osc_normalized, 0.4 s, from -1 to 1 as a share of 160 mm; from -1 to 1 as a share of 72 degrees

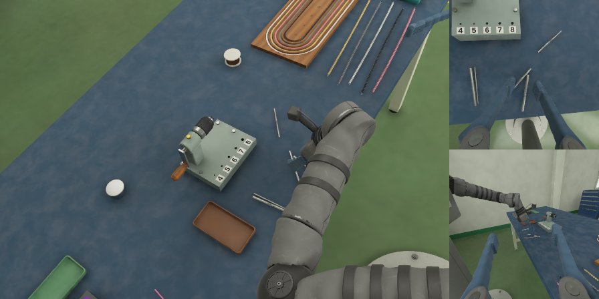R 355 -243 231, 33 94 -7, 94 -32 9, 124. L 515 57 48, 41 -9 -91, -22 -98 -1, 42. Camera 280 534 918, 40 -38 -83, -81 -57 -12

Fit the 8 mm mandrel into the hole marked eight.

[0.000, 0.000, 0.000, 0.000, 0.000, 0.000, -1.00, -0.006, -0.012, -0.006, 0.001, -0.001, -0.002, 1.00]
